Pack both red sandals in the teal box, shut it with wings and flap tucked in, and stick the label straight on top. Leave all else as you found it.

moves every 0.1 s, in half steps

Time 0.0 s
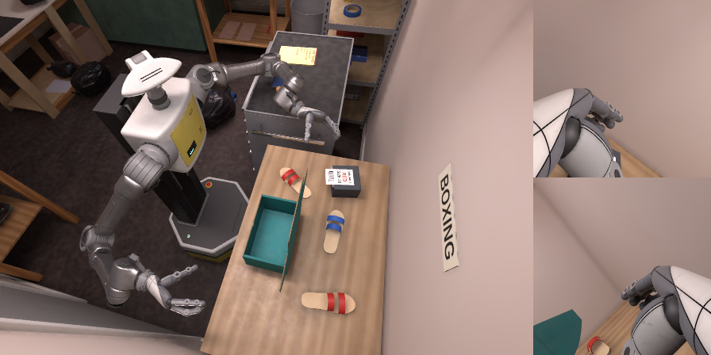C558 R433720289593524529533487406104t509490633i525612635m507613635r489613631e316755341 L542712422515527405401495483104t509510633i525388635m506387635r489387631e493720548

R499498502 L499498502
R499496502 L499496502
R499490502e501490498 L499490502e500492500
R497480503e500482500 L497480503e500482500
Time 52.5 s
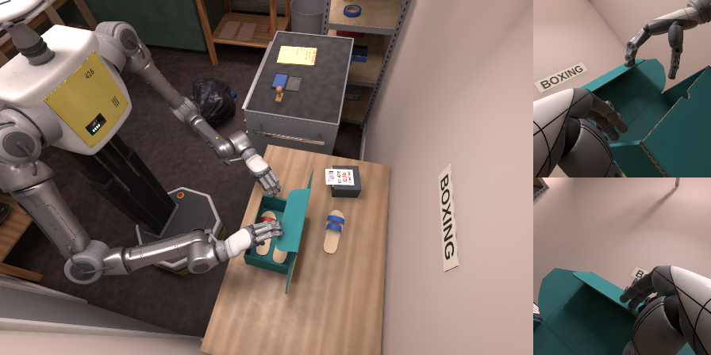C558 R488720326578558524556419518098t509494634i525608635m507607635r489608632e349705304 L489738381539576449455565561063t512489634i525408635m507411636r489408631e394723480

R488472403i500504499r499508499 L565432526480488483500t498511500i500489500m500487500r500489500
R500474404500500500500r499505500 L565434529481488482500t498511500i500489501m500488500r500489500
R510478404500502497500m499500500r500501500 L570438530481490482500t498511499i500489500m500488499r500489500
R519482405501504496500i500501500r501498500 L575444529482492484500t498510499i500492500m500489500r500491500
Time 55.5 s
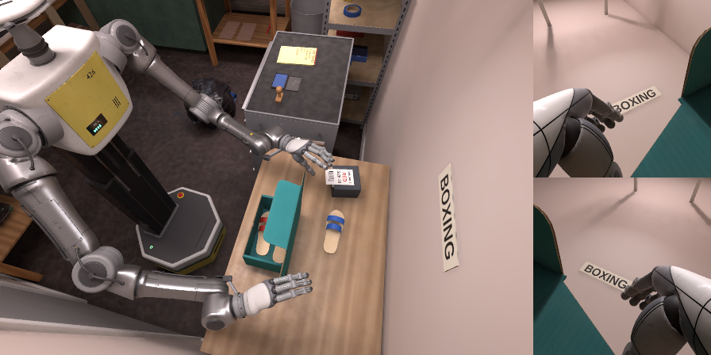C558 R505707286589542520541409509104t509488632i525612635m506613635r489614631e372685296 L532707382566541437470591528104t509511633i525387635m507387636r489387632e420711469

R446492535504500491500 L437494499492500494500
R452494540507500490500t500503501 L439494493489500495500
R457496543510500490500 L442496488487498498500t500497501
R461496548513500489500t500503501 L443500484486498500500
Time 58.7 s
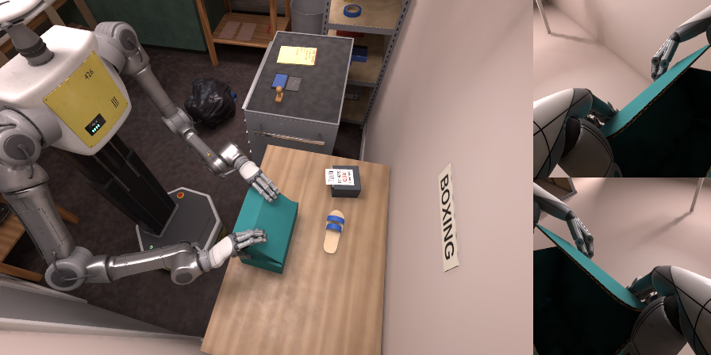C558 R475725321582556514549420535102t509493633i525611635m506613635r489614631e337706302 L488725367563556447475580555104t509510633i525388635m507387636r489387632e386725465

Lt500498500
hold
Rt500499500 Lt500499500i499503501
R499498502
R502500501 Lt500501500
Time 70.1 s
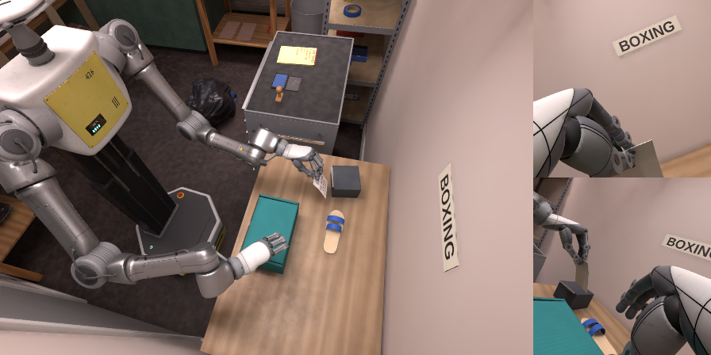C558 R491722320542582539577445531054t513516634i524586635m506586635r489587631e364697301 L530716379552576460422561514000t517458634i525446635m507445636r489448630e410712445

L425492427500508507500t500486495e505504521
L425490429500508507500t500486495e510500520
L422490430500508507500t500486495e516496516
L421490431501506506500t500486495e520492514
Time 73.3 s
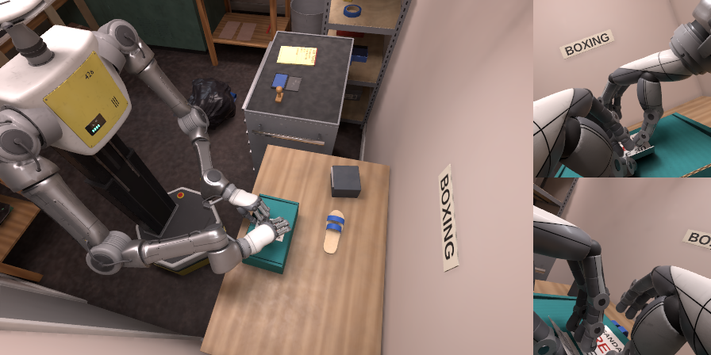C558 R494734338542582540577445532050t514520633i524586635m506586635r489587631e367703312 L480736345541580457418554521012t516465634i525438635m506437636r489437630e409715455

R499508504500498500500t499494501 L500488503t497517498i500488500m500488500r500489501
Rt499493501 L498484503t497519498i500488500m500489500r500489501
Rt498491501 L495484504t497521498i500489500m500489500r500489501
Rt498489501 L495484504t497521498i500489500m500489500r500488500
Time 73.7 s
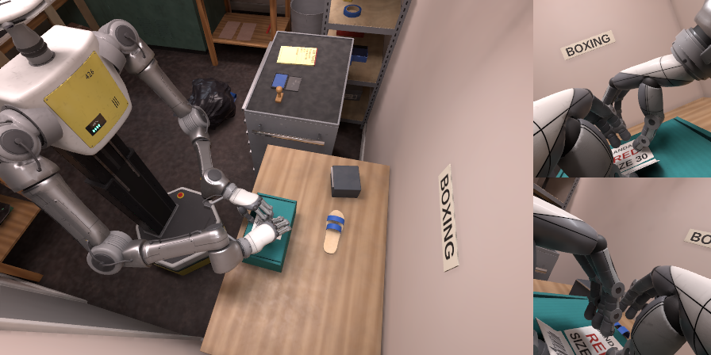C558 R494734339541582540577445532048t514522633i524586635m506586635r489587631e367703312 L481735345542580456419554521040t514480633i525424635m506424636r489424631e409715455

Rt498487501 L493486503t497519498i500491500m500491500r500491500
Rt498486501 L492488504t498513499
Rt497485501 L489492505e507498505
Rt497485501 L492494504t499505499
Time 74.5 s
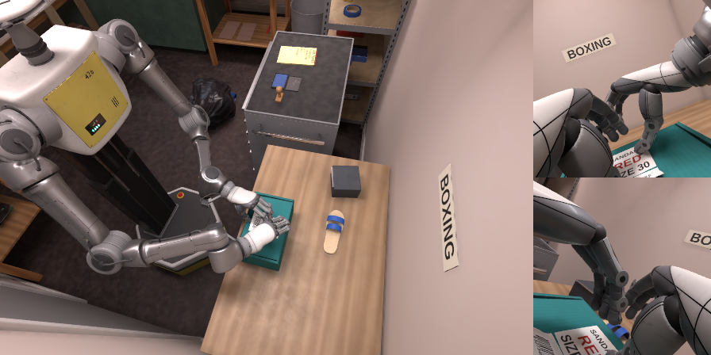C558 R494734339542582540577445532050t514520634i524586635m506586635r489587631e367703312 L479732345542580456419554521065t511495631i525414635m506413636r489413631e410715456

Rt497481499 Lt501491502
Rt497480499 Lt501491502
Rt497479499 Lt501495501
hold
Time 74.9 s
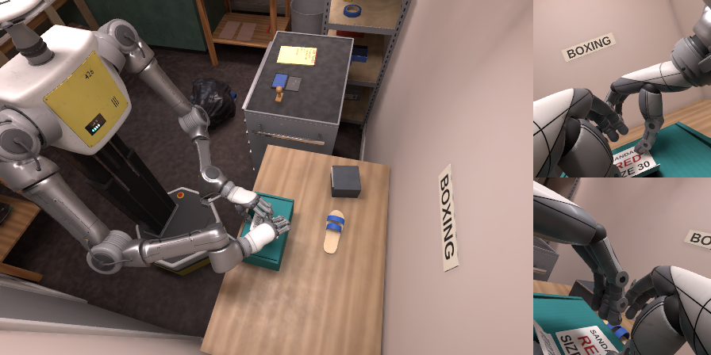C558 R494734339542582540577445532051t513519634i524586635m506586635r489587631e368703312 L479732345541580456418554521056t513486633i525414635m506413636r489413631e410715456

Rt497479500
hold
hold
Rt497478499 L500500500
hold
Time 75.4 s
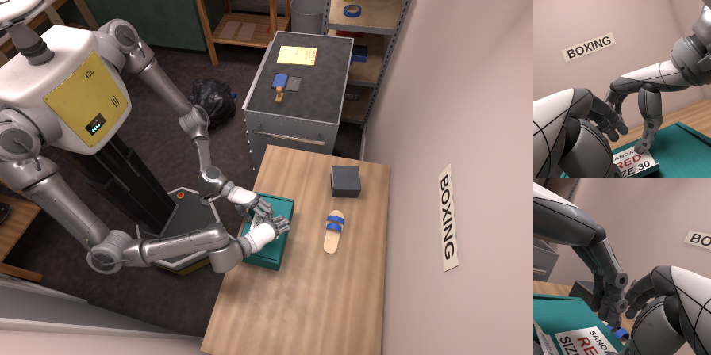C558 R494734340542582540577445532052t513518634i524586635m506586635r489587631e368703312 L479732345541580456418554521055t513485634i525414635m506413636r489413631e410715456

hold
hold
Rt497479499 L494488501
L487478505
Rt497480498 L478472517501506498500
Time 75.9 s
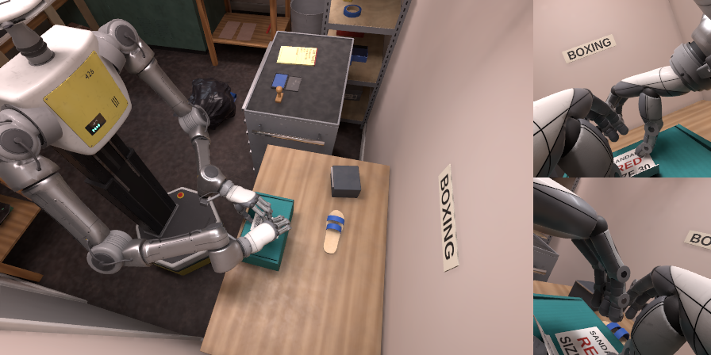C558 R494734340542582540577445532052t513517633i524586635m506586635r489587631e368703312 L478730346541580456418554521055t513485634i525414635m506413636r489413631e410715456

L474476530503512495500
Rt497481499 L473492545506520492500
Rt497481499 L474512557510528490500
L478528565510532490500e525488603
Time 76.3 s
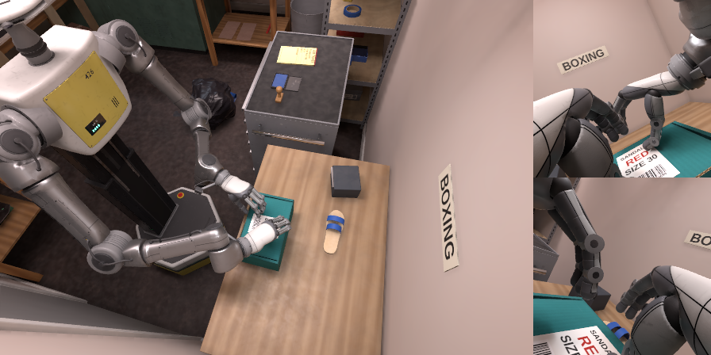C558 R494734339542582540577445532053t513517632i524586635m506586635r489587631e368703312 L472728354540580454426557535055t513485634i525414635m506413636r489413631e411716470

Rt497483499 L482534566510534490500
L491536565510536490500
Rt498486499 L499536563511536491500
L509534563511534491500
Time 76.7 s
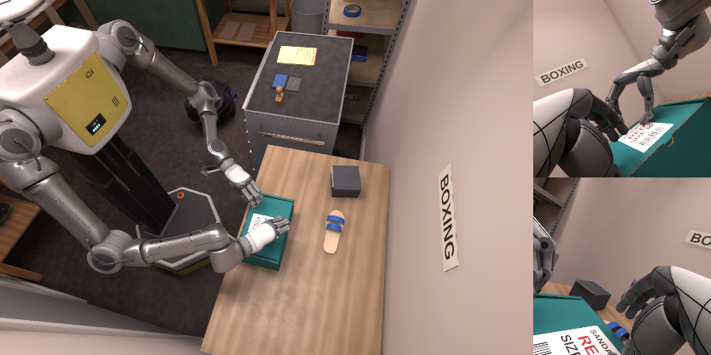C558 R494734340542582540577445533053t513517631i524586635m506586635r489587631e368703312 L470736368534580451442559557055t513485634i525414635m506413636r489413631e416711492

R495508497500502500500t498488499 L513534561511532491500
R498506496498508499500t498486500 L511532550507526493500
R502504494497514498500t498488500 L509530536506520495500
R509504491493522495500t498487501 L506522519
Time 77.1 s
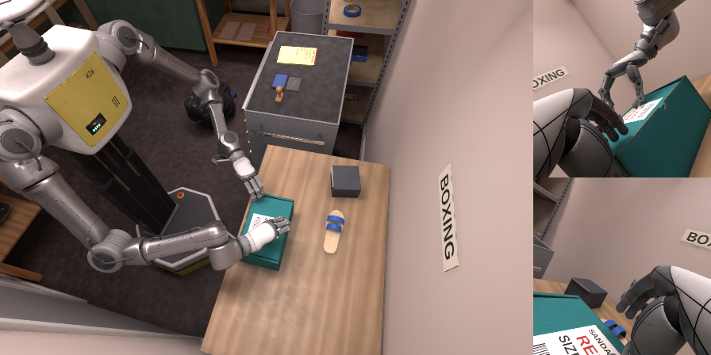C558 R495734339544582536578445529055t513515630i524586635m506586635r489587631e366704314 L472743379529582450459558570055t513485634i525414635m506413636r489413631e418706503

R516502492492528494500t498490500 L504514505
R518502503492526494500t498490501
R517504517493522495500t499494500
R517506534t499495501
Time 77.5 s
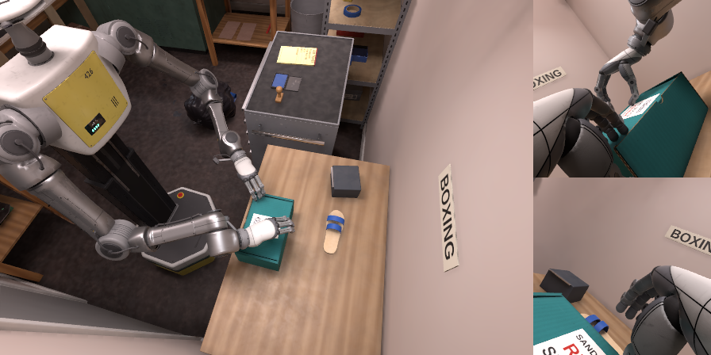C558 R499733339552582523581444517061t512509631i524586635m506586635r489587631e366711326 L472744380529582450459558571055t513485634i525414635m506413635r489413631e417707503

R514508549500504497500t500498501e511510537
R507508549e505506521 Lm501501500
R494508543t500498501e495510524
R475508531t500500501e478516521
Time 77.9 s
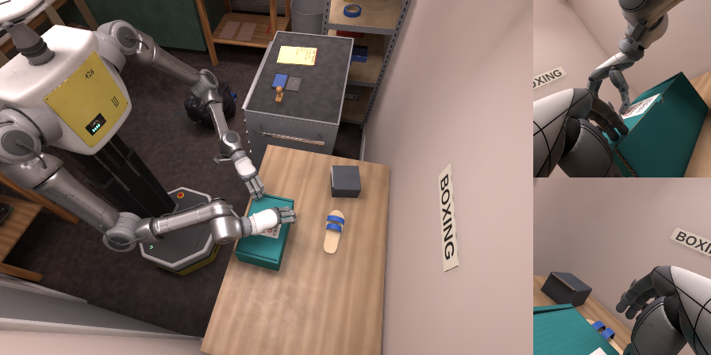C558 R501733347553582522581443517058t513512631i524586635m506586635r489587631e367713332 L472744380529582450460558571055t513485634i525414635m507413635r489413631e417707503

R458506521t500500501e462520505 L498504499
R447506516t500499500e454518492
R444504514t500498500e452518495
R446502513t500498500e453518504 Lm499502500
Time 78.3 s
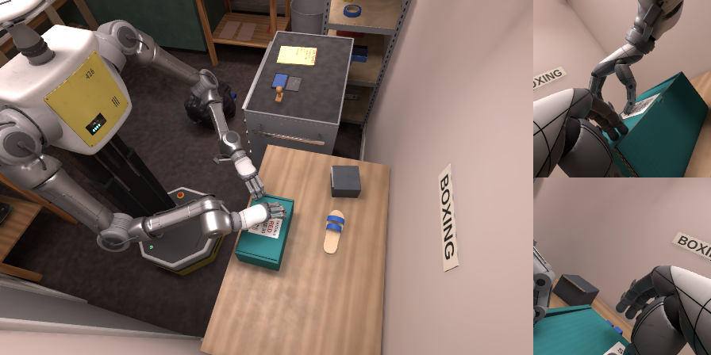C558 R491734353553582522581443516053t513516631i524586635m506586635r489587631e357718333 L472744380529581450460558571055t513485634i525414635m507412635r489412631e416707503

R449502510t500499501e456516503
R456502496e463508490
R466502478t500499501 Lr500501499
R475502463t500498501
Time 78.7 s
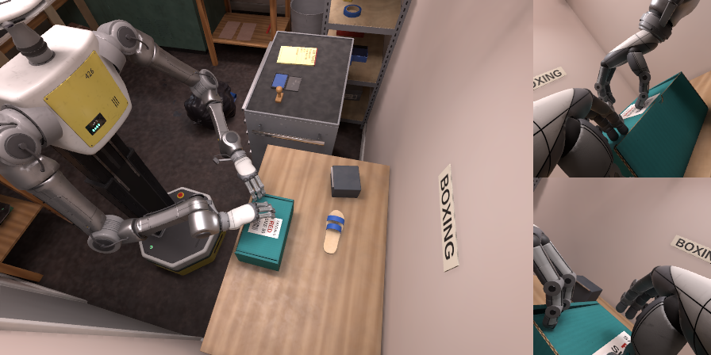C558 R481734352554582522580443516052t513518632i524586635m506586635r489587631e348720332 L472744380529581450460558571056t513485634i525414635m506412635r489412631e416707503

R484500454t499497501
R496500458t499497501
R509500470t499496501 Lm500503501
R528500488t499496501 Lr500501501
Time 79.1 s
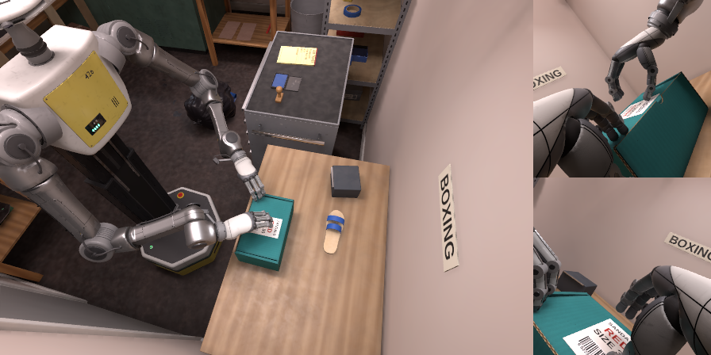C558 R480734345553582522580443516052t513518633i524586635m506586635r489587631e347717324 L472744380529582450460558571055t513485634i525414635m506413635r489413631e416707503

R542500503t499496501
R546500511t499496501 Lr500500501
R542500513t499496501 L500502500
R526486509 L498488503m501503500
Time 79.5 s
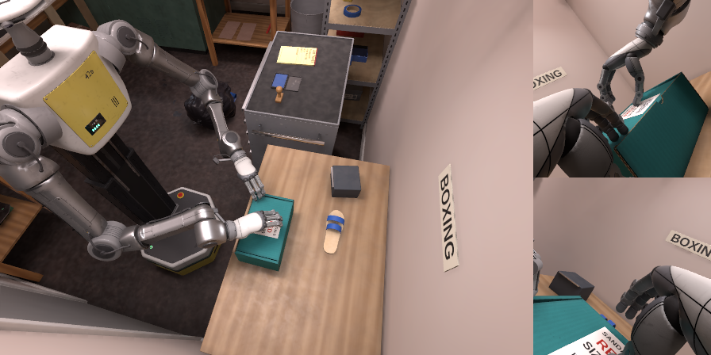C558 R489734345553582522581443516053t513517634i524586635m506586635r489587631e356715325 L472744380529581450460558571055t513485634i525414635m506413636r489413632e417707503

R504472501 L494468505
R477458484498504499500t500499500 L486440500500496500500m500500499e549454520
R450452467497506498500t500501500 L477418494500492500500m500498499e556446515
R430454453497506498500t500502499 L472404485500488500500e554452499
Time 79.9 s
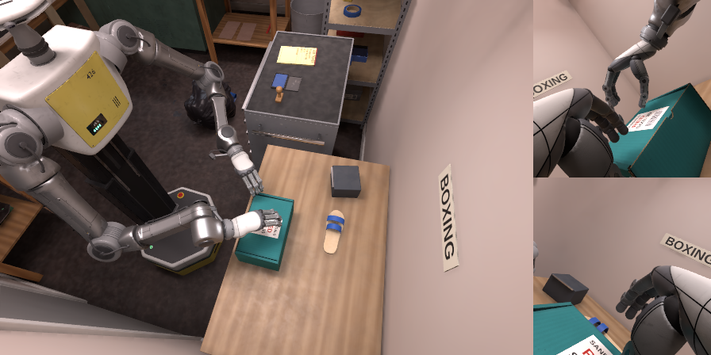C558 R486726342554582520581443515056t512514634i524586635m506586635r489587631e353716324 L470733380530582451457558569054t513485634i525414635m507415635r489413632e425699507

R420460443497506498500 L469400478500486500500e550460484
R421464439496506499500t500501500 L469402475502484501500
R421464439496506499500 L473410476502486501500
R420462440496506499500 L480434483500490500500
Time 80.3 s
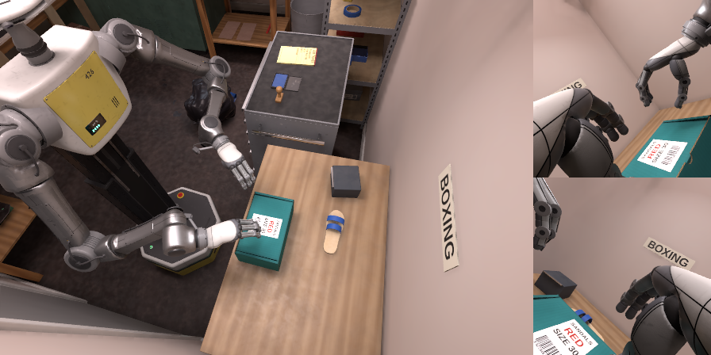C558 R469718329556582514581443513055t513515634i524586635m506586635r489587631e337716316 L464712375535582455449557564055t513485634i525414635m507414635r489413632e434692502

R419462442496508499500 L489460492501494498500
R420462443496508499500 L494482498
R423464445496506499500
R438470456497504500500
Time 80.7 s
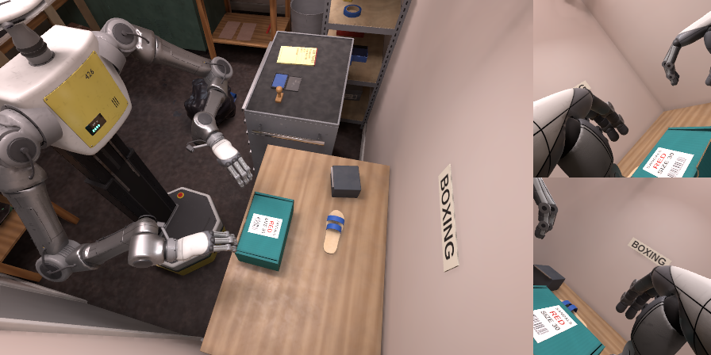C558 R452710316557582508581442510055t513515634i524586635m506586635r489587631e320712308 L463707374536582456448557563055t513485634i525414635m507414635r489413632e436691500

R456480469497504500500e463486483 L499500502
R477490484e483494496
Re497498498
hold
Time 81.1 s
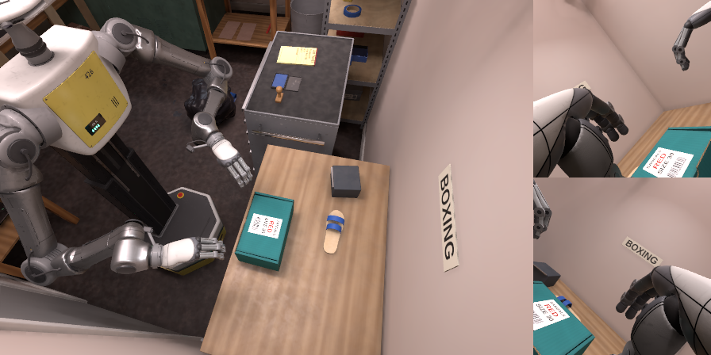C558 R446707311557582507581443509055t513515634i524586635m506586635r489587631e315710306 L463707374536582456448557563055t513485634i525414635m507414635r489413632e436691500

hold
hold
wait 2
L498496503
hold
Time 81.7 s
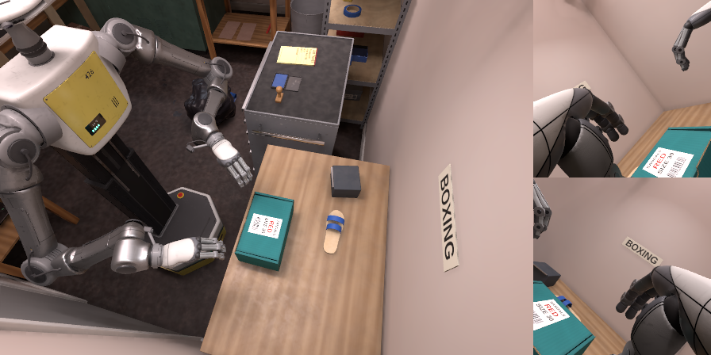C558 R446707311557582507581443509055t513515634i524586635m506586635r489587631e315710306 L463707374536582456448557563055t513485634i525414635m507414635r489413632e436691500

hold
hold
hold
hold
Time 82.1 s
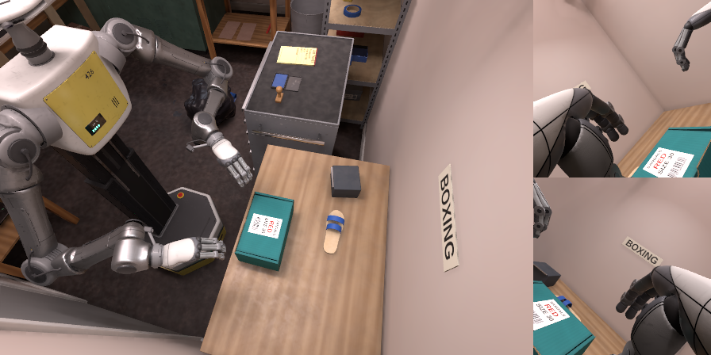C558 R446707311557582507581443509055t513515634i524586635m506586635r489587631e315710306 L463707374536582456448557563055t513485634i525414635m507414635r489413632e436691500

hold
hold
hold
hold
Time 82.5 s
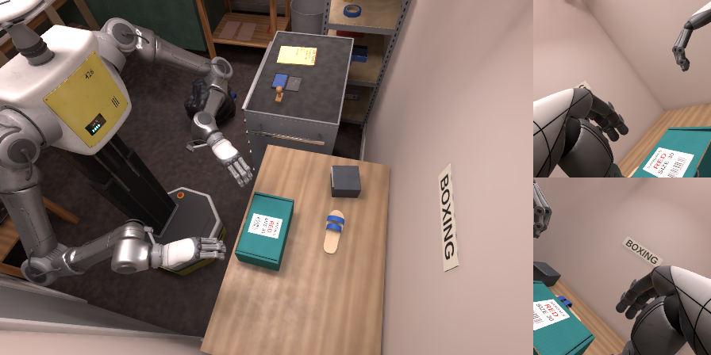C558 R446707311557582507581443509055t513515634i524586635m506586635r489587631e315710306 L463707374536582456448557563055t513485634i525414635m507414635r489413632e436691500

done
